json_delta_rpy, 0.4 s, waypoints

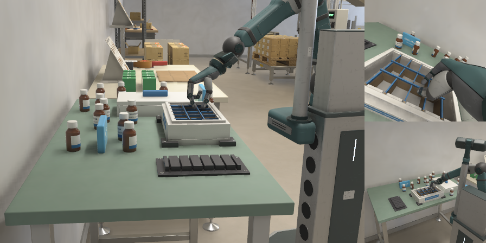R -31 546 85, -30 11 -95, 27 96 3, 4, tips 15 33 124, 16 60 125, 6 44 74. Base. Camera -1340 994 393, 93 -28 -26, -28 -96 2

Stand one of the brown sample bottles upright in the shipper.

{"arm": {"position": {"x": -0.2, "y": 1.1, "z": 14.2}, "rotation": {"roll": 0.0, "pitch": -0.1, "yaw": -0.1}, "thumb": {"thumb_x": 0.0, "thumb_y": -0.5, "thumb_z": 0.0}, "index": {"index_x": -0.1, "index_y": -0.1, "index_z": 0.0}, "middle": {"middle_x": 0.0, "middle_y": 0.0, "middle_z": -0.1}}, "base": {"forward": -0.1, "left": 0.0, "turn_left": 0.0}}
